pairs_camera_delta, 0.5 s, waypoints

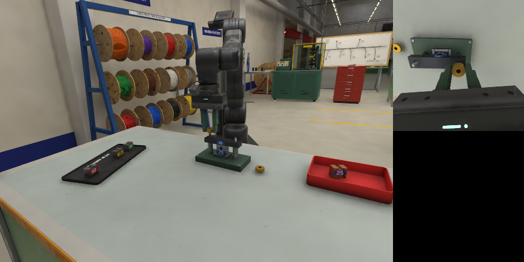R 47 -9 753, 5 95 30, -89 -10 45, 27. Base. Camera 1257, -5 -95 -30

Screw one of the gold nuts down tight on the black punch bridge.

position x=+1 y=+13 z=+5 grip=-27 | base forward=+0 left=+0 turn_left=+0.0
